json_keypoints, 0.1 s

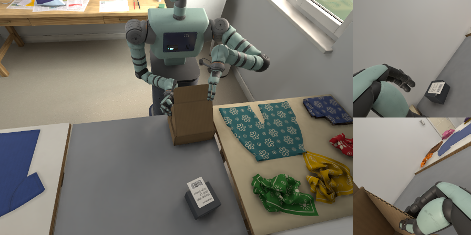R 452 -95 921, 94 34 -3, 34 -94 -10, 0, tips 12 29 105, 18 39 105, 3 42 106. L 500 71 1085, 40 -15 -90, -85 29 -43, 56, tips 13 -5 104, 17 -73 105, 4 -73 105. Base. Camera 1049 -219 1704, -58 15 -80, 17 98 6
{"right": {"points": [339.2, -136.7, 925.0, 448.3, -86.1, 921.9, 455.1, -104.8, 919.9], "thumb": [12.3, 28.5, 104.7], "index": [18.0, 39.3, 104.5], "middle": [2.6, 41.9, 105.8]}, "left": {"points": [451.0, 89.0, 1193.3, 467.3, 81.4, 1068.8, 531.9, 59.7, 1101.4], "thumb": [12.6, -5.2, 104.4], "index": [17.3, -73.4, 105.1], "middle": [3.6, -73.3, 104.9]}, "base": [0.0, 0.0, 0.000]}

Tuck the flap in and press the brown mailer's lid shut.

{"right": {"points": [339.6, -136.8, 924.5, 448.6, -85.7, 921.2, 455.4, -104.4, 919.2], "thumb": [14.3, 40.0, 101.4], "index": [17.3, 35.5, 102.8], "middle": [3.6, 35.5, 102.3]}, "left": {"points": [445.0, 64.9, 1194.2, 460.8, 58.9, 1069.6, 525.1, 35.9, 1101.6], "thumb": [12.6, -5.8, 104.4], "index": [17.2, -73.5, 105.1], "middle": [3.6, -73.5, 105.0]}, "base": [0.0, -0.1, 0.000]}
